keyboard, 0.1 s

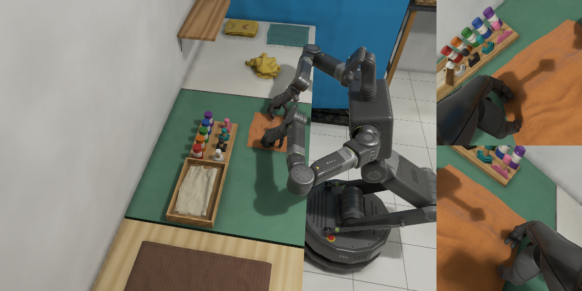R 297 1309 1512, 8 99 -9, -98 10 20, 41, tips 15 19 124, 24 75 126, 6 74 125, -10 40 66, -22 39 60. L 249 1309 1302, 12 99 4, 96 -10 -25, 41, tips 15 -18 125, 23 -75 126, 6 -75 125, -9 -40 66, -22 -39 60. Base. Camera 1327, -1 71 71, 100 1 0

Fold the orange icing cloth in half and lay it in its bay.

R> d2 s1 L> d2
